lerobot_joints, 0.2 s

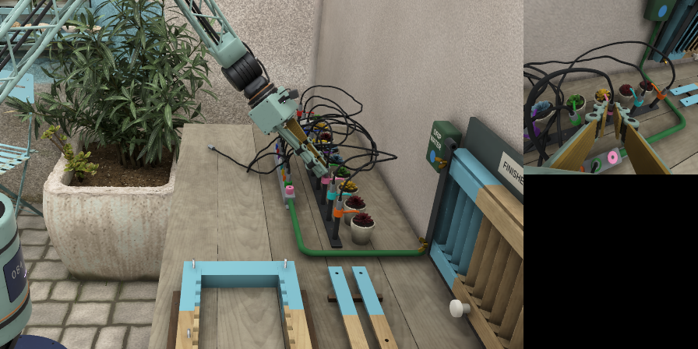R joints -18 36 108 -92 29 126, 943 130 122, 65 -30 -70, -42 -91 -1, 14. Torso joints 38. Base. Camera 659 -1164 756, 9 89 -45, 100 -7 5
{"j1.pos": -18.4, "j2.pos": 36.2, "j3.pos": 108.1, "j4.pos": -91.9, "j5.pos": 29.1, "j6.pos": 125.8, "grip.pos": 8, "t1.pos": 37.9, "forward.pos": 0.0, "left.pos": 0.0, "turn_left.pos": 0.0}

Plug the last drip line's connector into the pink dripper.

{"j1.pos": -18.2, "j2.pos": 37.0, "j3.pos": 108.2, "j4.pos": -93.0, "j5.pos": 28.7, "j6.pos": 127.1, "grip.pos": 0, "t1.pos": 37.7, "forward.pos": 0.1, "left.pos": 0.0, "turn_left.pos": 0.0}
